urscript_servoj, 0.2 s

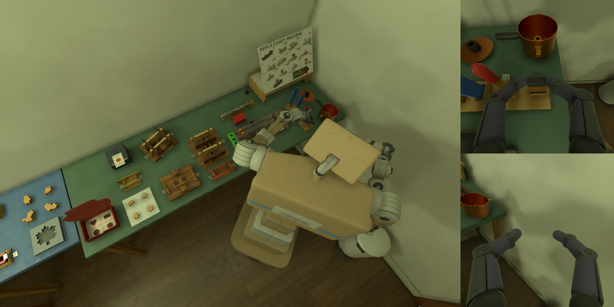R joints -3 14 3 134 -3 -63 89, 478 -341 241, 93 -10 -37, 1 -96 27, 51, tips 0 -34 146, 0 33 146. L joints 43 -5 -22 50 -26 -37 104, 623 25 87, 62 -46 -64, -60 -80 0, 23, tips 0 19 145, 0 -20 146. Torso joints 620. Base. Camera -389 180 1303, 41 17 -89, 39 -92 1
servoj([-0.0499, 0.2364, 0.0455, 2.3326, -0.0475, -1.0947, 1.5613]) # right
rq_move(152) # right
set_thumb([0.000, -0.034, 0.146]) # right
set_index([0.000, 0.033, 0.146]) # right
servoj([0.7461, -0.0816, -0.3782, 0.8694, -0.4551, -0.6375, 1.8097]) # left
rq_move(209) # left
set_thumb([0.000, 0.019, 0.145]) # left
set_index([0.000, -0.020, 0.146]) # left
set_torso([0.620])
set_base([0.000, 0.000, 0.0000])

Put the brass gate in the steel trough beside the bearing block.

servoj([-0.0500, 0.2367, 0.0458, 2.3329, -0.0484, -1.0948, 1.5627]) # right
servoj([0.7375, -0.0772, -0.3765, 0.8910, -0.4609, -0.6484, 1.8151]) # left
rq_move(239) # left
set_thumb([0.000, -0.011, 0.129]) # left
set_index([0.000, 0.025, 0.118]) # left
